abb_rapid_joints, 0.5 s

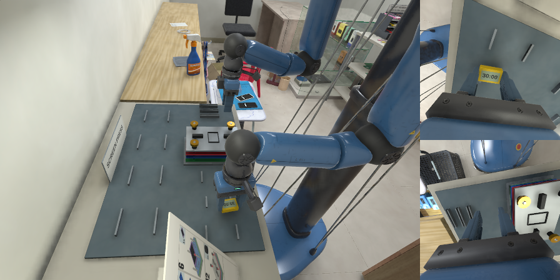R joints -15 -13 124 0 -111 14, 334 -147 128, 0 0 -100, -3 100 0, 37. L joints 3 -12 109 0 -97 -83, 361 229 50, 0 0 -100, 99 16 0, 47. Torso joints 790. Base. Camera 470 555 593, -9 -73 -68, -100 6 6
T_ROB_R: MoveAbsJ [-15.2,-13.4,124.3,-0.2,-110.8,13.6], vmax, fine, tool0;
T_ROB_R: g_MoveTo 37.3;
T_ROB_L: MoveAbsJ [2.7,-11.9,108.9,0.0,-96.9,-83.4], vmax, fine, tool0;
T_ROB_L: g_MoveTo 47.0;
Set_torso [790.2];
Set_base [0.0,0.0,0.0];

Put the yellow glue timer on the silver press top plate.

T_ROB_L: MoveAbsJ [-16.3,-7.5,112.3,0.2,-104.7,-105.5], vmax, fine, tool0;
T_ROB_L: g_MoveTo 41.1;
Set_base [0.0,-0.2,0.0];
